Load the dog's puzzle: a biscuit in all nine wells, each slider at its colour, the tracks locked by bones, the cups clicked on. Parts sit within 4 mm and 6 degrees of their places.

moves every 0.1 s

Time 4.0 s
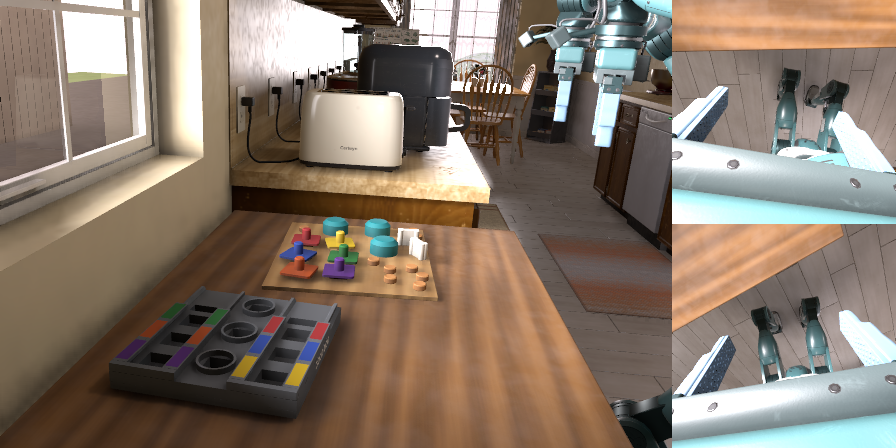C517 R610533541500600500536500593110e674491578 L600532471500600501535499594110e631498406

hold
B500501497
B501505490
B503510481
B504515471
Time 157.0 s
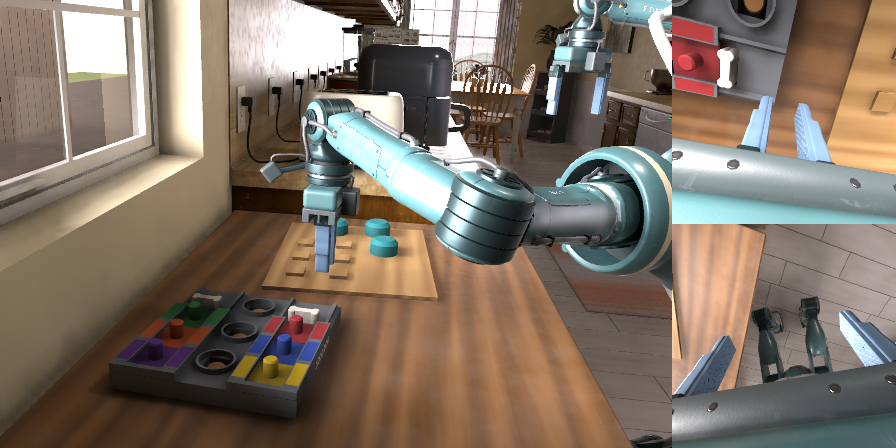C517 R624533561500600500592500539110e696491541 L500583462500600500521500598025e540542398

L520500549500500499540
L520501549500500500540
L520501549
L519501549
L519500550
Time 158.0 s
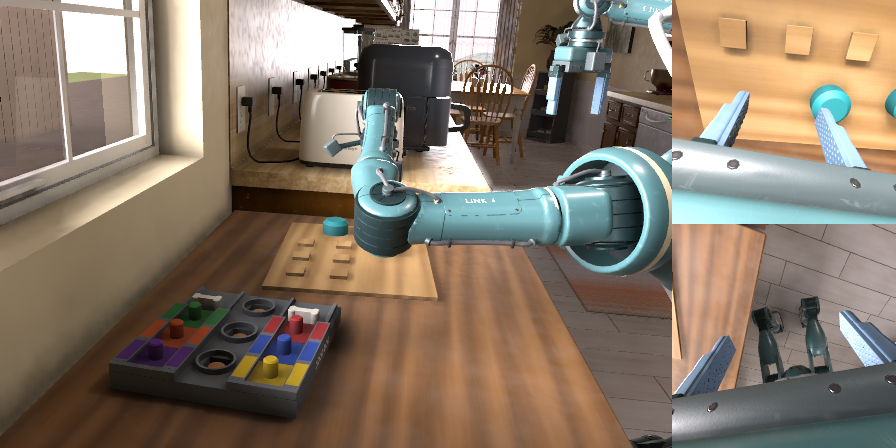C517 R624532561500600500592500539110e695491540 L523583517500600499521501598070e520558445

L518513546e500496538
L515517538e501497529
L510520525e502501519
L505516512e501503508
L502508504
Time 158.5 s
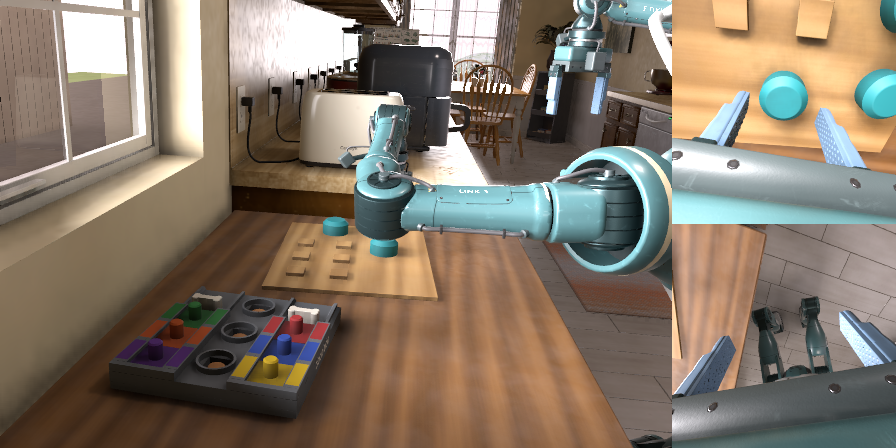C517 R624533561500600500592500539110e696491541 L528592532500600500521500598070e520557459

hold
hold
hold
L500510500
L500519500
L500520499
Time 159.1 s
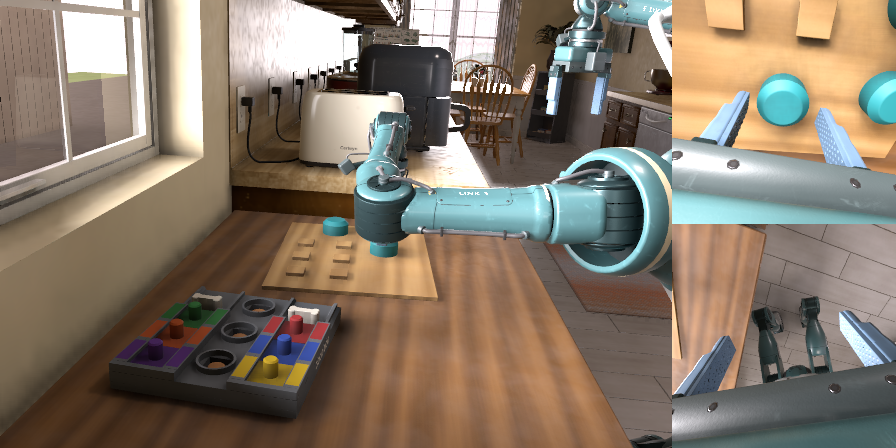C517 R624533561500600500592500539110e695491541 L528596532500600500521500598070e520559459

L500514499
L500508500
hold
hold
L500500500500500500472
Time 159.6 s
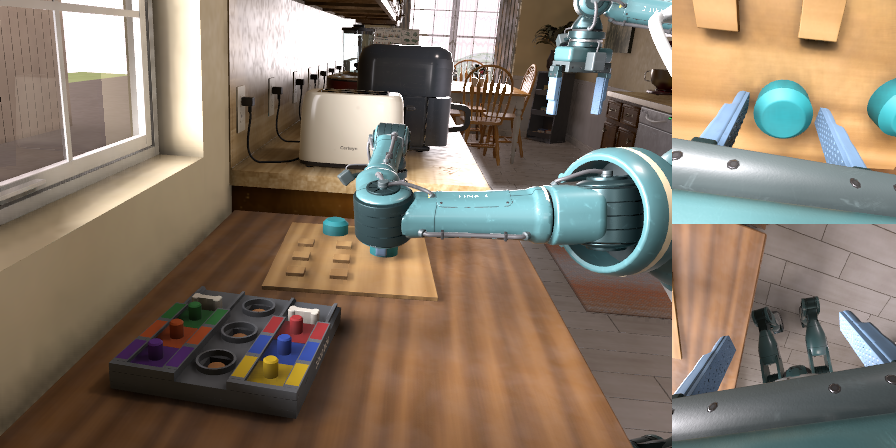C517 R624533561500600500592500539110e695491541 L528600532500600500521500598070e520560458

hold
hold
hold
hold
hold
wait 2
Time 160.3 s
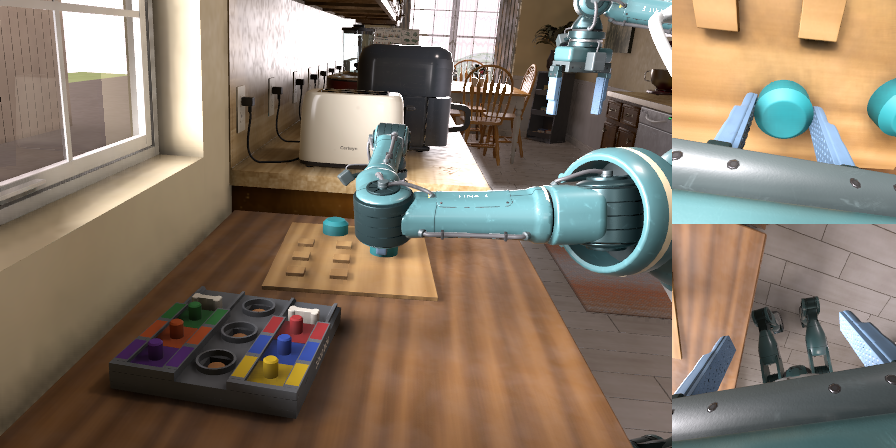C517 R624533561500600500592500539110e695491541 L528600532500600500521500598055e520560458

L499487498
L497473494
L493463487
L488462478
L483472467
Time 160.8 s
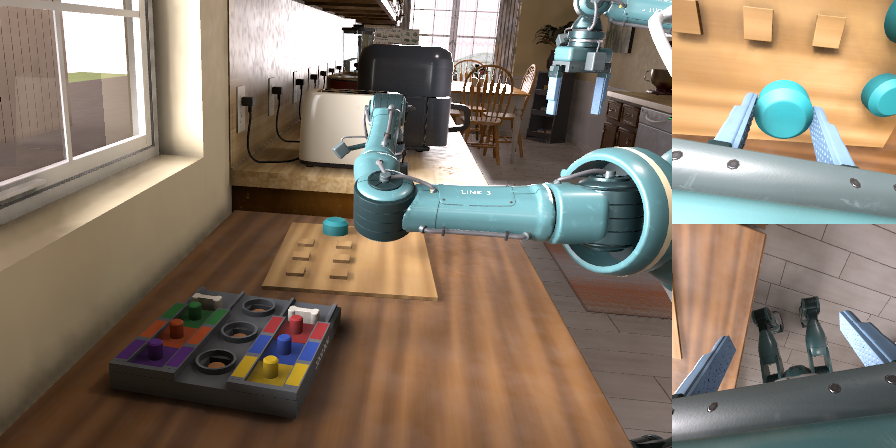C517 R624533561500600500592500539110e695491541 L524584524500600501521499598055e520556455

L479486458
L477496454
L476499453
L476500453
L476500453
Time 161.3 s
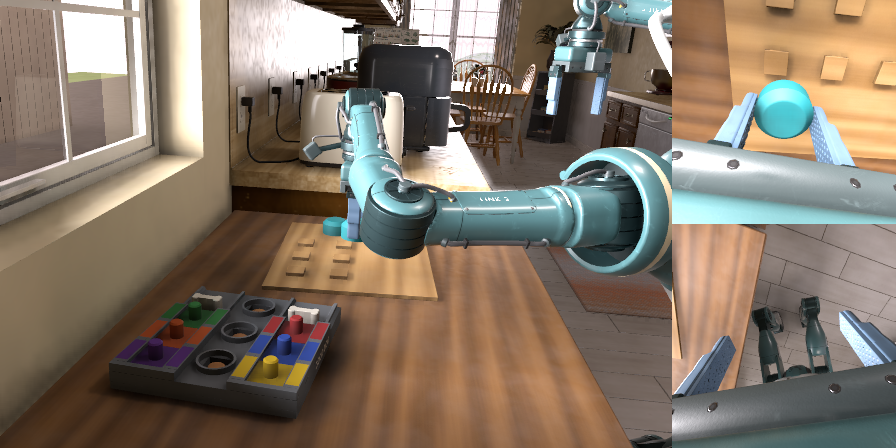C517 R624533561500600500592500539110e695491541 L512582499500600500521499598055e522554431

L476500454
L476500454
L476500453
L477500453
L476499454e515498474
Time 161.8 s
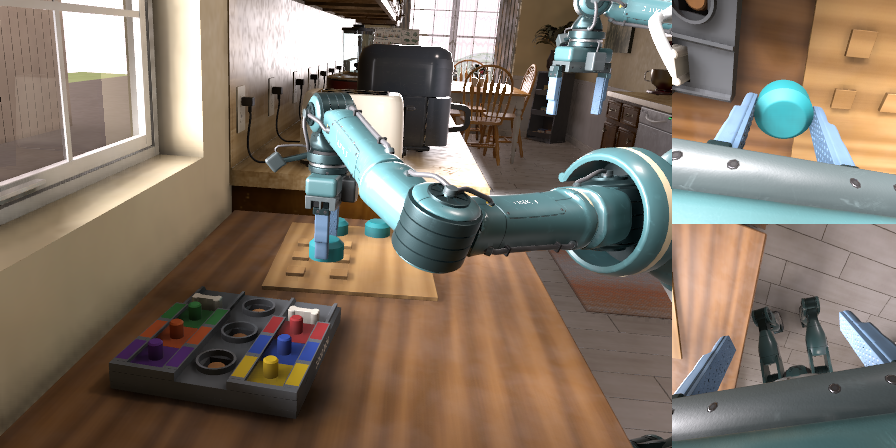C517 R624533561500600500592500539110e695491541 L498582473501600501521499598055e531550410

L476499454
L476500454
L476501453e516487481
L476500453e515482484
L476499454e511487489
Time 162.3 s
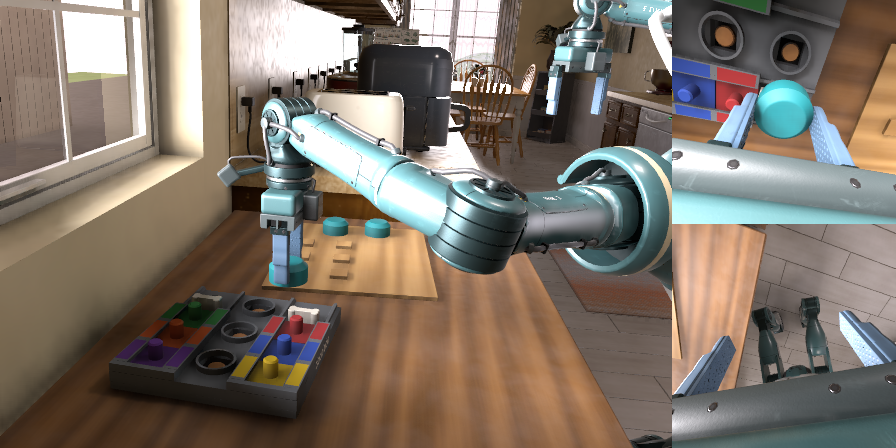C517 R624533561500600500592500539110e696491541 L486582449501600501521499598055e539545399

L476499454
L476500453
L476500454
L477502454
L478510457
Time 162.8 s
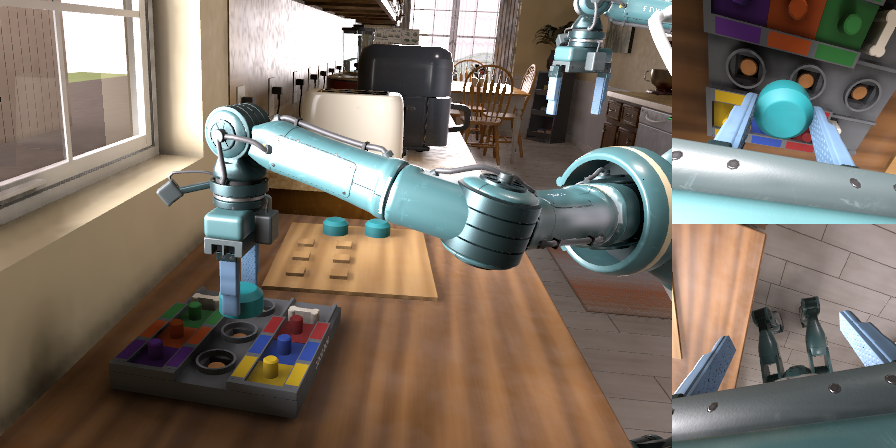C517 R624533561500600500592500539110e696491541 L472583421501600501521499598055e542543396

L480518462
L487522476
L494521489
L498513497
hold
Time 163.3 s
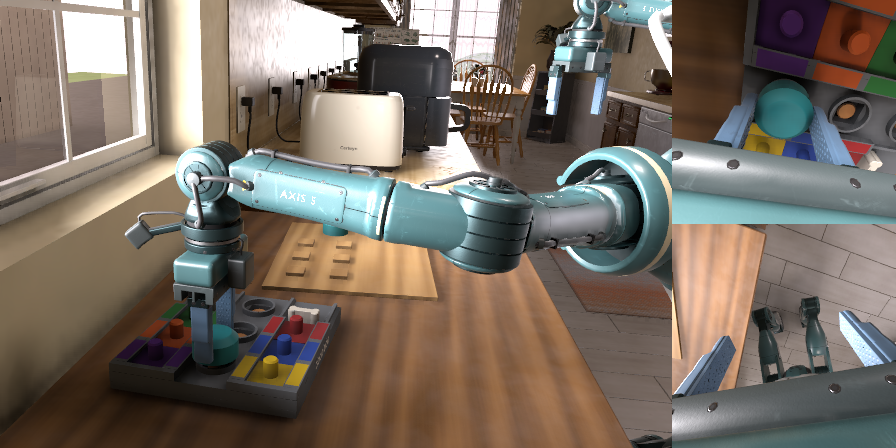C517 R624533561500600500592500539110e696491541 L467592412500600500521499598055e541545397

hold
hold
hold
L500504500
L500508501
L500510501
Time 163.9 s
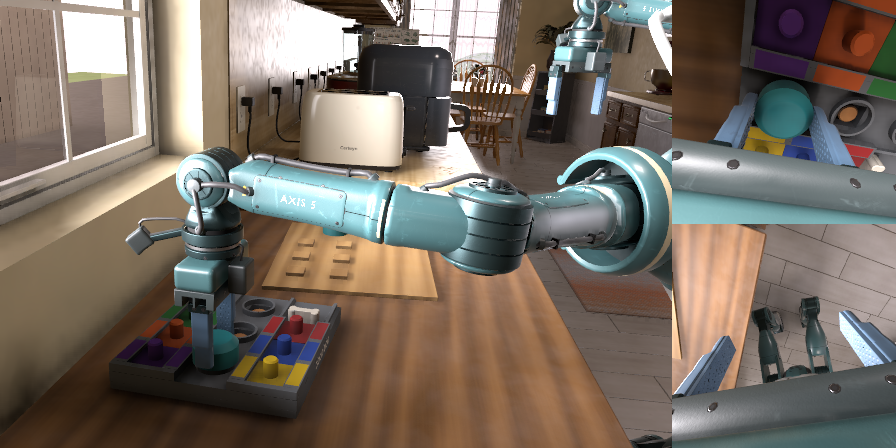C517 R624533561500600500592500539110e696491541 L467594412500600500521500598055e541545397

L500509500
L500509500
L500510500
L500514500499500499500
L500517500
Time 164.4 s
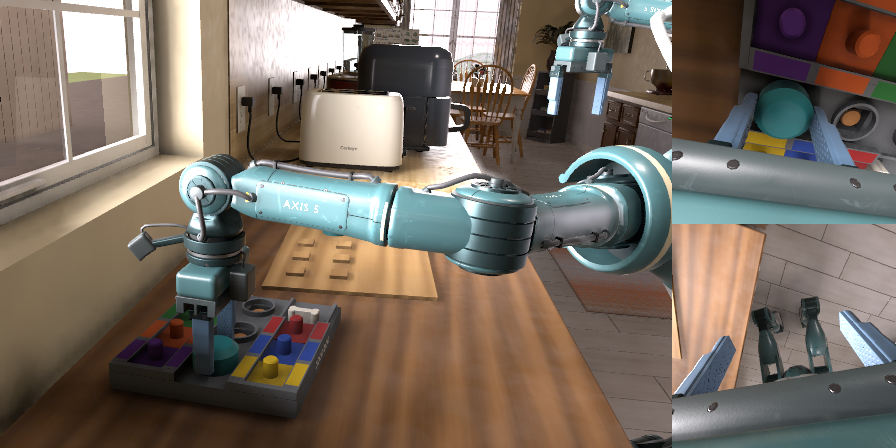C517 R625533561500600500592500539110e696491541 L467596412499600500521500598055e541546397

L500517501
hold
hold
hold
L500507501
L500501501
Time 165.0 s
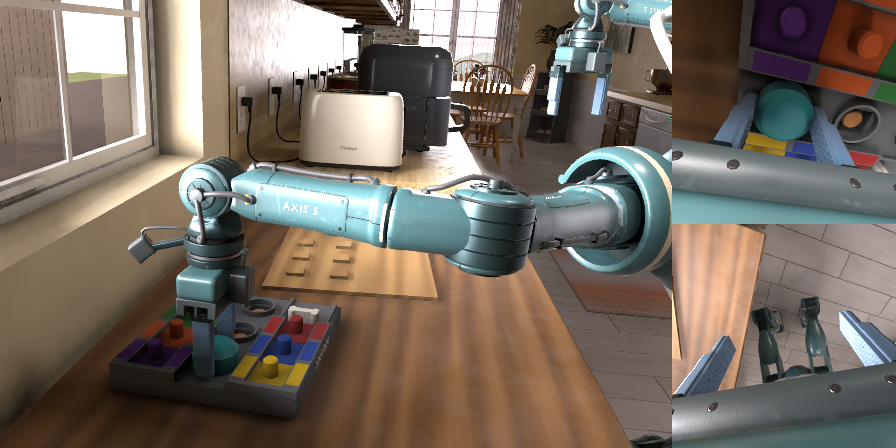C517 R625533561500600500592500539110e696491541 L467597412499600500521500598055e541546397

L500500501
hold
hold
hold
L500499501500500499510
L500499501500500499508
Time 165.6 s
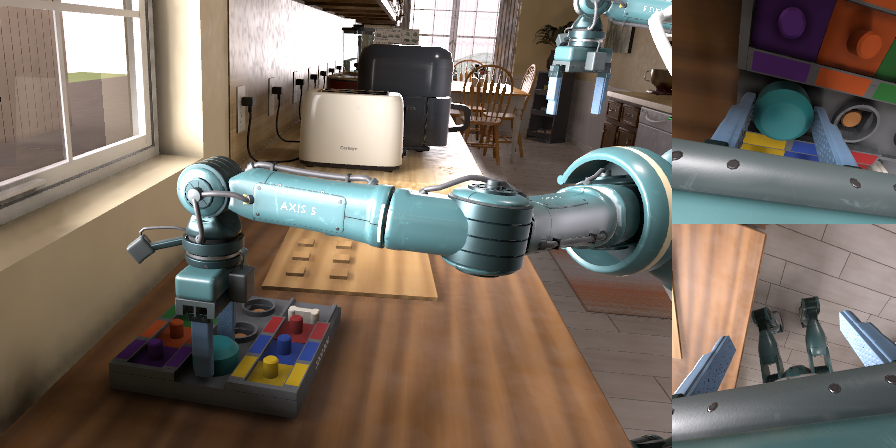C517 R624532561500600500592500539110e695491541 L467597412500600500521500598058e541546397

L500500500
hold
L500493501
L501478503
L505470512500500500505
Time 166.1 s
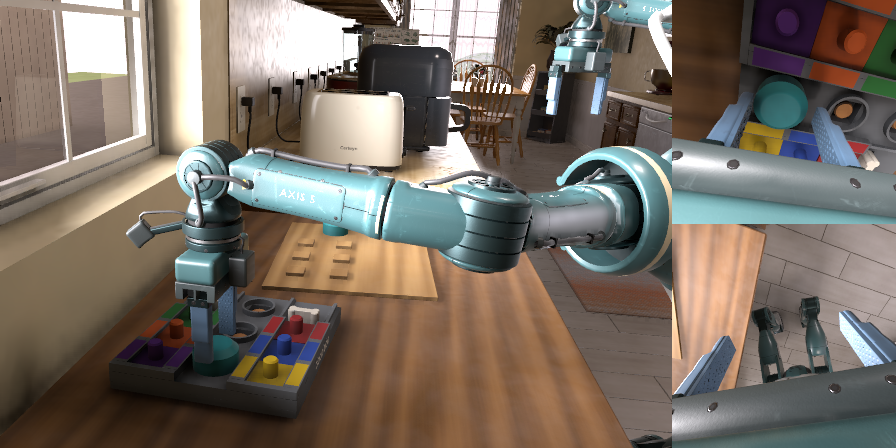C517 R624532561500600500592500539110e696491541 L467592413501600500521500598063e540545397

L511470527
L516477540
L519489547
L521498551500500500500
L521500552
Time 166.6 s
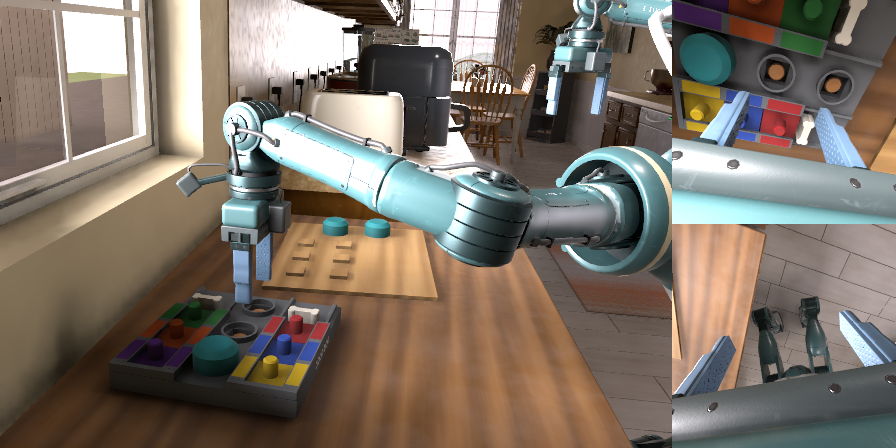C517 R624533561500600500592500539110e696491541 L477582437500600499521501598070e540543398

L521500553
L521501552
L520501552
L520501551
L521500551
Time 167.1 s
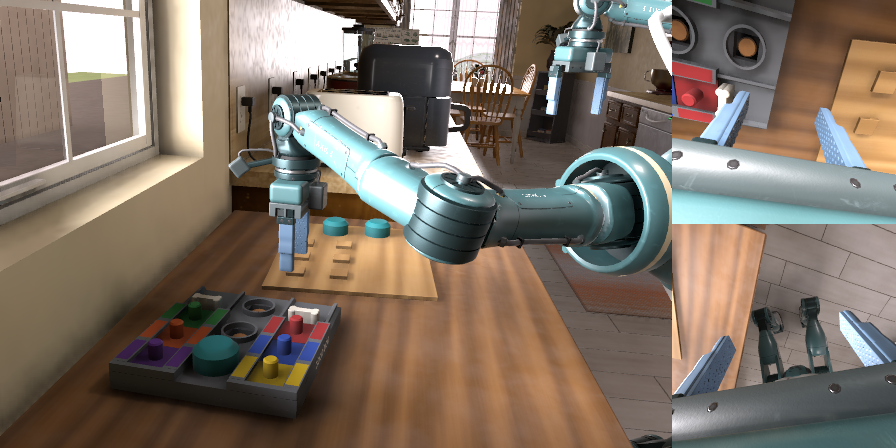C517 R624533561500600500592500539110e695491541 L488583463500600499521501598070e533546406

L521500552
L521500552
L520501552
L520501551
L520500551
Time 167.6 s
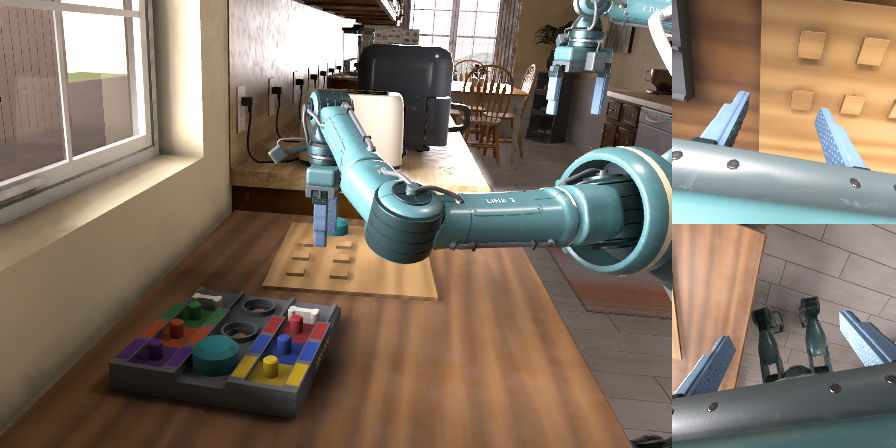C517 R624533561500600500592500539110e696491541 L500583494501600499521501598070e523553425

L520500552e488511544
L521500552501500500500
L521500552
L521501551e498501546
L521501552e500490544
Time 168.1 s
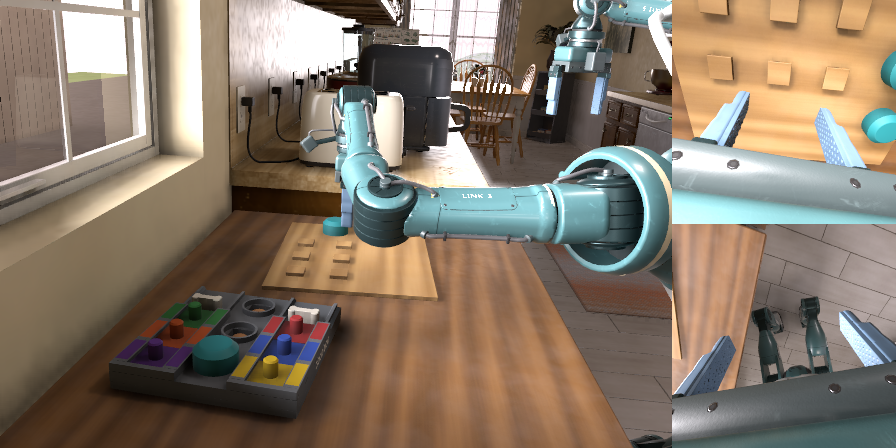C517 R624533561500600500592500539110e696491541 L511583520501600499521500598070e520557452

L520500552e503485544
Re501498501 L521500552e507484544
L521500551e511488546
L520505550e514496546
L519513548e516499542
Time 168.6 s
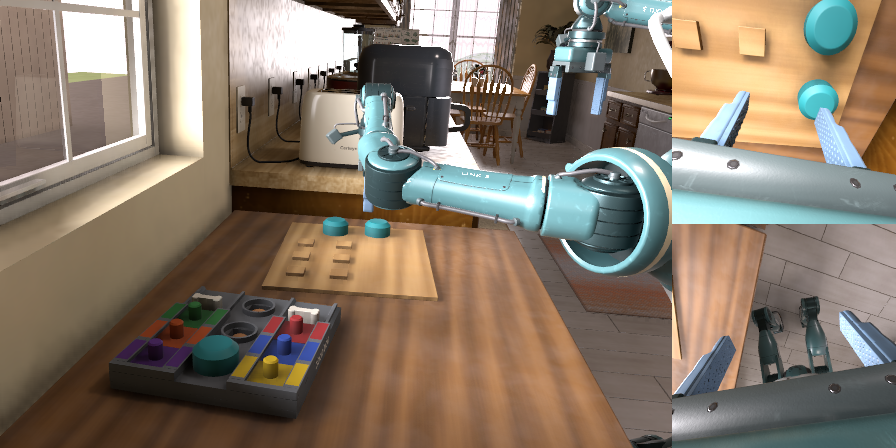C517 R624532561500600500592500539110e695492541 L523584551500600499521501598070e524551477

L516520539e514502532
L510523525e510509522
L504519513e505509510
L501509505
hold
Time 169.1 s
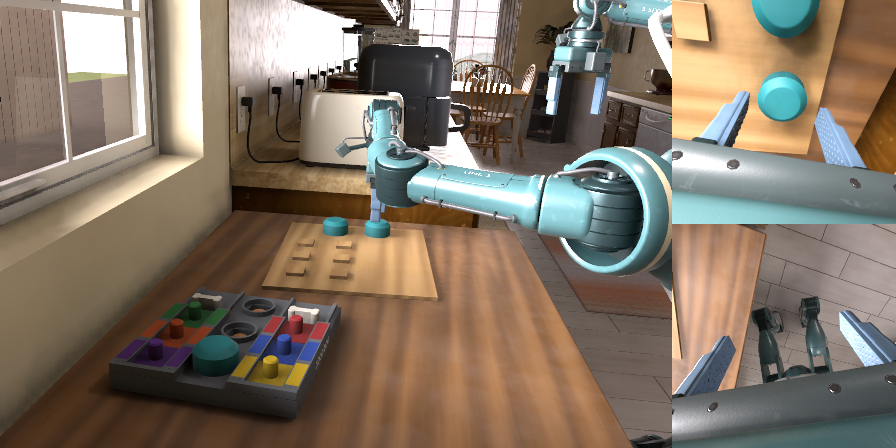C517 R624532561500600500592500539110e695491541 L527592561500600500521500598070e529553488

hold
hold
L501510499
L501519498
L500520499
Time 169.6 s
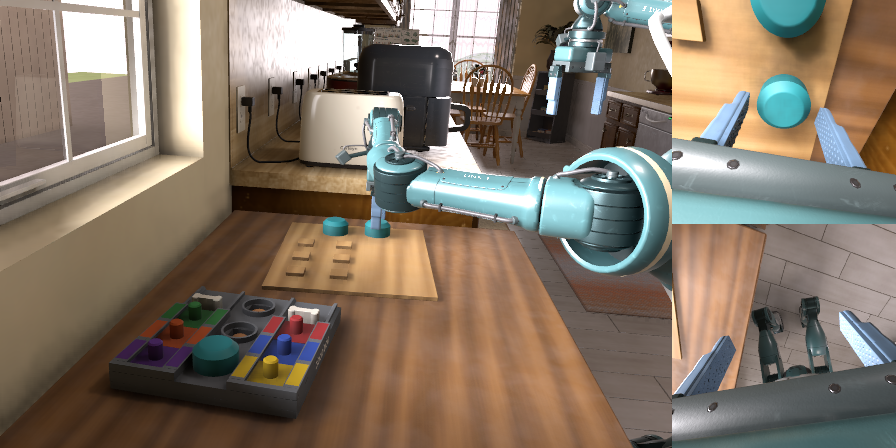C517 R624533561500600500592500539110e696491541 L527597561500600500521500598070e529555487

L500515500
L500508500
hold
hold
L500500500500500500472
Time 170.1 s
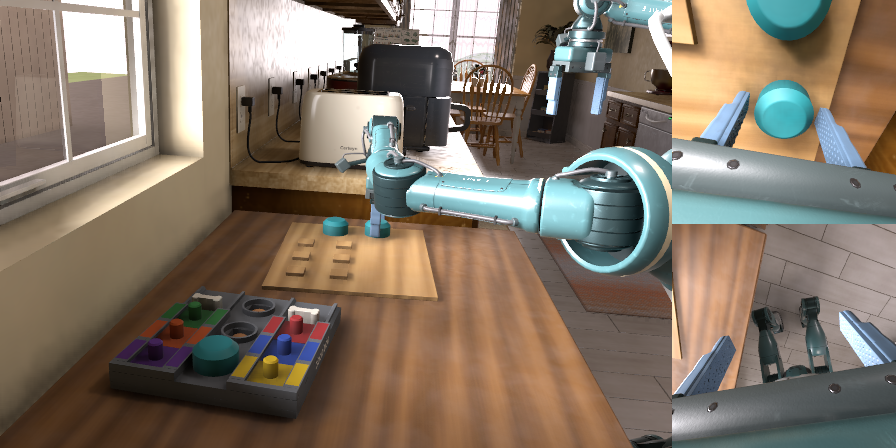C517 R624533561500600500592500539110e696491541 L527600561500600500521500598068e529557486

hold
hold
hold
hold
hold
L499486498
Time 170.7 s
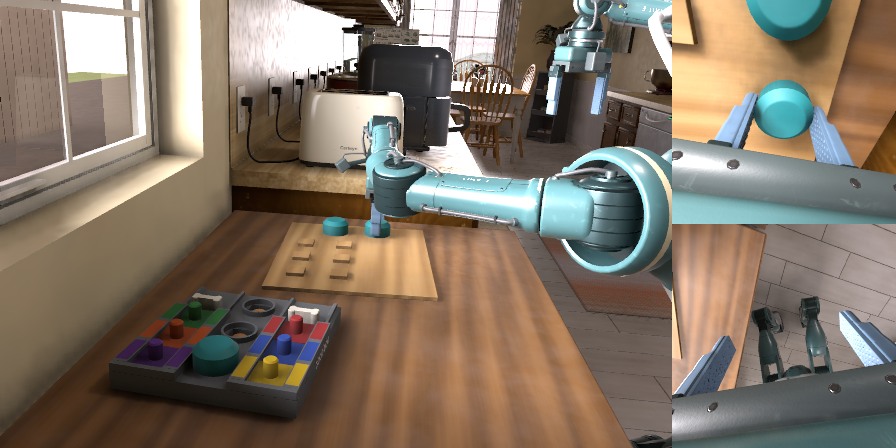C517 R624533561500600500592500539110e696491541 L527600561500600500521500598054e529557486

L498471494
L494461485
L490460476
L484472464e487488468
L480486454
